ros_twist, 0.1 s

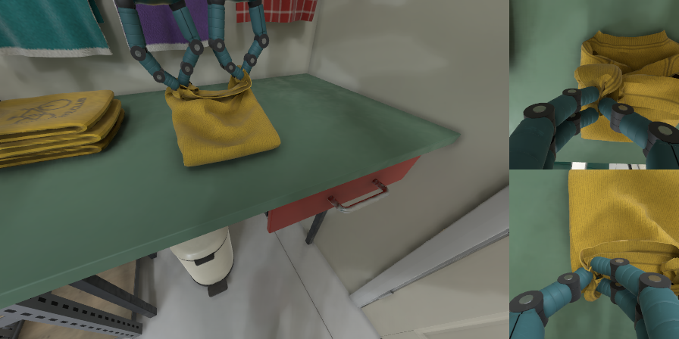R 534 -86 972, 0 0 -100, -16 99 0, 0, tips 0 -10 145, 12 5 146, -12 6 147. L 519 25 968, 0 0 -100, 14 -99 0, 0, tips 0 13 145, 12 -3 147, -12 -2 146. Base. Head -15 42. Camera 189 -22 1044, 72 -19 -67, -26 -97 0

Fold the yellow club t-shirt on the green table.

right_twist: {linear: {x: 0.026, y: 0.005, z: -0.046}, angular: {x: 0.00, y: 0.00, z: 0.00}}
right_gripper: {position: 0.000}
right_thumb: {thumb_x: 0.000, thumb_y: 0.000, thumb_z: 0.000}
right_index: {index_x: 0.000, index_y: 0.000, index_z: 0.000}
right_middle: {middle_x: 0.000, middle_y: 0.000, middle_z: 0.000}
left_twist: {linear: {x: 0.025, y: 0.003, z: -0.048}, angular: {x: 0.00, y: 0.00, z: 0.00}}
left_gripper: {position: 0.000}
left_thumb: {thumb_x: 0.000, thumb_y: 0.000, thumb_z: 0.000}
left_index: {index_x: 0.000, index_y: 0.000, index_z: 0.000}
left_middle: {middle_x: 0.000, middle_y: 0.000, middle_z: 0.000}
cmd_vel: {linear: {x: 0.000, y: 0.000}, angular: {z: 0.00}}
head: {pan: 0.00, tilt: 0.00}
